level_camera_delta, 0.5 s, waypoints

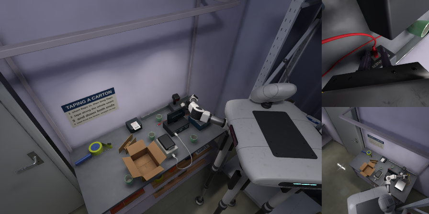R 177 1209 1234, -57 83 1, -77 -52 -38, 27. Base. Camera 1253, -1 68 74, 100 1 0

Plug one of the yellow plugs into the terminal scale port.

R560461517508478500500 B500500500
